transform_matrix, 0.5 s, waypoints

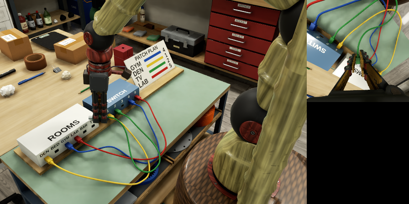R 496 64 106, 5 9 -99, -67 74 3, 13. Base. Camera -49 496 670, 48 -64 -60, -79 -61 0
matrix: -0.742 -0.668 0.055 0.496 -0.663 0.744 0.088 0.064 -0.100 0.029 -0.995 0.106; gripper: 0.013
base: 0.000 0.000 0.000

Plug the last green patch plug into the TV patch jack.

matrix: -0.713 -0.695 0.090 0.487 -0.690 0.719 0.086 0.042 -0.125 -0.001 -0.992 0.053; gripper: 0.000
